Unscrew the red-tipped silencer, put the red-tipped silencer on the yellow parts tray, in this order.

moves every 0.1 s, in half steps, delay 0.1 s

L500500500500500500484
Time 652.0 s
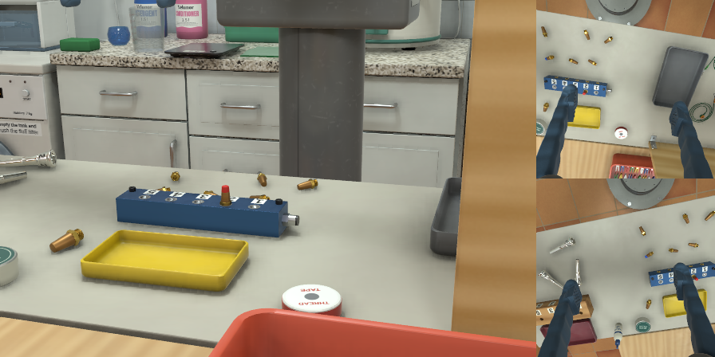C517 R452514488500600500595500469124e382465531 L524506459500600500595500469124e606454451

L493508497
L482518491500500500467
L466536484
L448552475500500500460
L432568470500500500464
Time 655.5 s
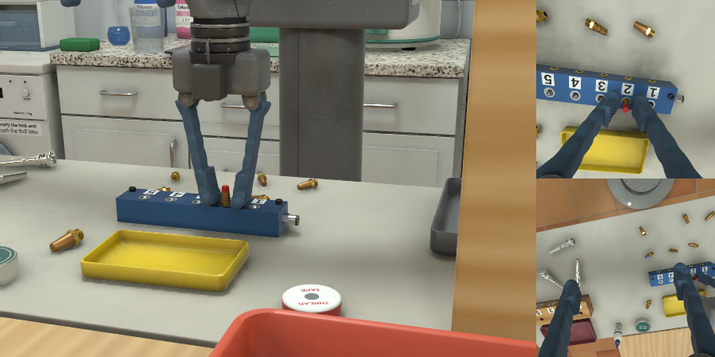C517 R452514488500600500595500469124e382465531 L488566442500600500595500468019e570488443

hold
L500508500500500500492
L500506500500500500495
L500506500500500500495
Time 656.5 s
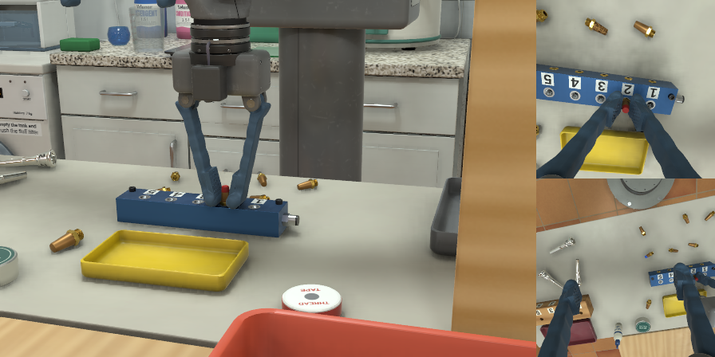C517 R452514488500600500595500469124e382465531 L488566442500600500597500477009e571489443

L500506500500364500500e504544506
L500506500500398500500
L500506500500440500500
hold
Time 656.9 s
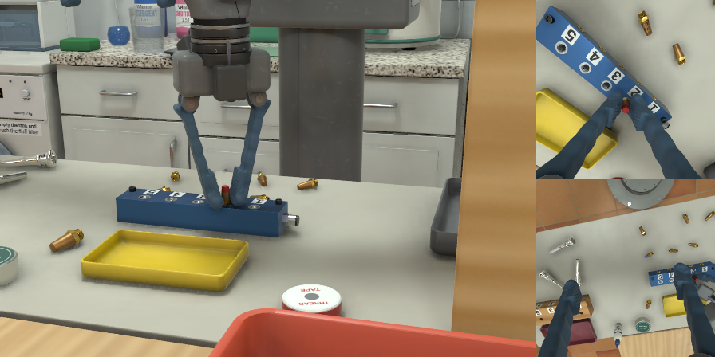C517 R452514488500600500595500469124e382465531 L488566442500600500592500540009e571494444

hold
hold
hold
L500506500500472500500
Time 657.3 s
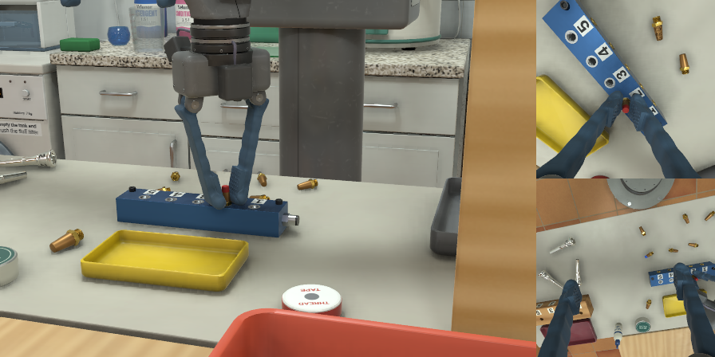C517 R452514488500600500595500469124e382465531 L488566442500600500589500546009e571495444

L499506502500442500500
L499504502500402500500
L499504502500376500500e503542508
L499502502500358500500e501550512
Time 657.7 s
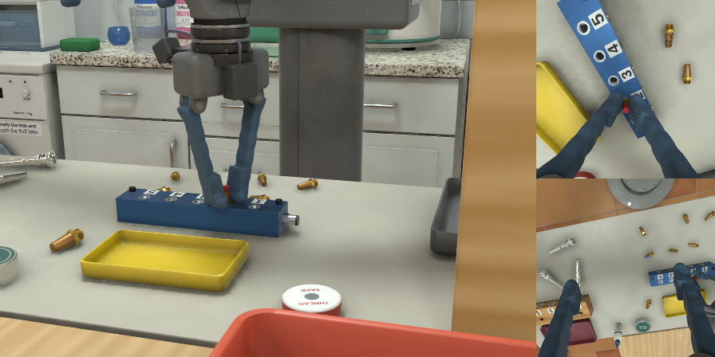C517 R452514488500600500595500469124e382465531 L488566442500600500570500572009e571498445

L499502502500348500500
L499502502499346502500e500536509
L497500501499344502500e500520504
L498500499499344502500e501510503
